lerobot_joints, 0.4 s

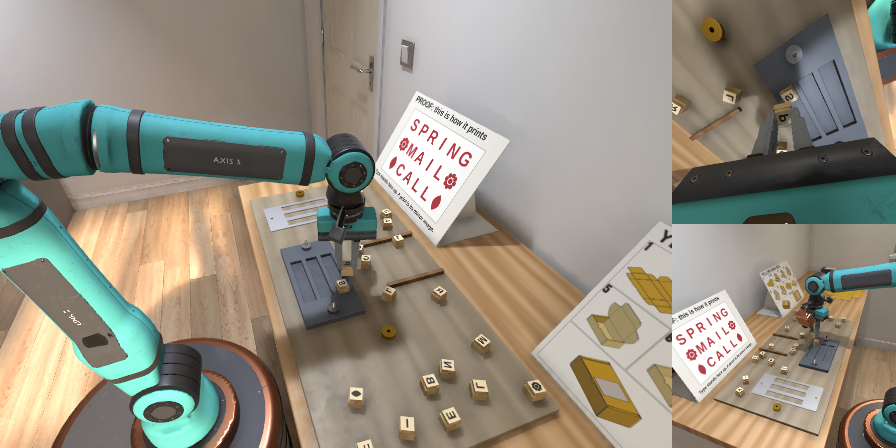R joints -8 -16 119 0 76 -78, 485 60 914, 0 0 -100, -100 7 0, 19. Camera 424 -503 1419, 6 81 -58, 100 -9 -2
{"j1.pos": -8.2, "j2.pos": -15.6, "j3.pos": 119.3, "j4.pos": -0.3, "j5.pos": 76.2, "j6.pos": -77.6, "grip.pos": 17}

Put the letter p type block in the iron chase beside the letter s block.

{"j1.pos": -10.2, "j2.pos": -16.9, "j3.pos": 121.8, "j4.pos": 0.0, "j5.pos": 75.0, "j6.pos": -93.0, "grip.pos": 12}
